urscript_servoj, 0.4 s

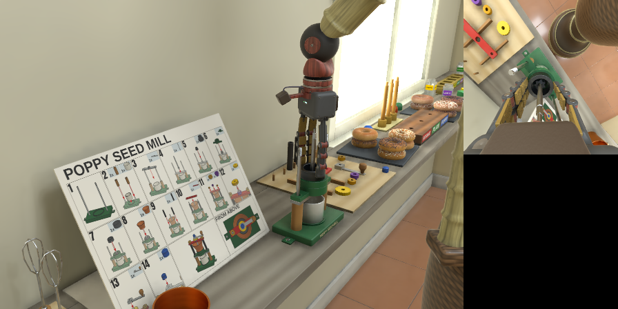R joints -60 0 30 107 -1 42 130, 263 400 166, 0 -1 -100, -94 -34 0, 58. Torso joints 249. Base. Camera -708 540 564, 93 5 -36, 5 -100 -1
servoj([-1.0472, 0.0084, 0.5249, 1.8761, -0.0114, 0.7337, 2.2761])
rq_move(143)
set_torso([0.249])
set_base([0.000, 0.000, 0.0000])

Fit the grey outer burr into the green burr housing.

servoj([-1.0448, 0.0175, 0.5336, 1.8761, -0.0109, 0.7180, 2.2737])
rq_move(157)
